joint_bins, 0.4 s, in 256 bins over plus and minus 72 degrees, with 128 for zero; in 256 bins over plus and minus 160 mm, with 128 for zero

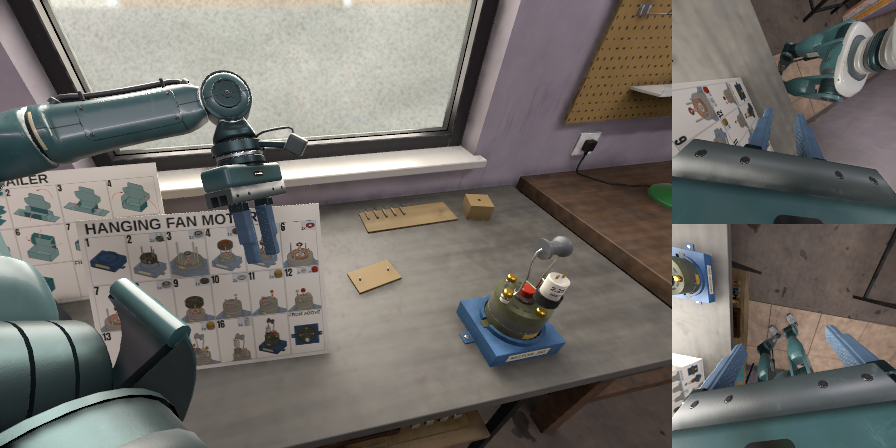R joints 108 65 -84 122 -71 105 -98, 351 -262 333, 1 0 -100, -37 -93 0, 110. L joints 130 83 -123 114 128 -95 134, 308 311 283, -29 -43 -85, -92 -10 37, 30. Torso joints 485. Base. Camera 102 47 576, 66 44 -61, 55 -83 0

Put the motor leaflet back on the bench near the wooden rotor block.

128 128 128 128 128 128 128 255 129 140 134 106 132 117 132 70 128 128 128 128
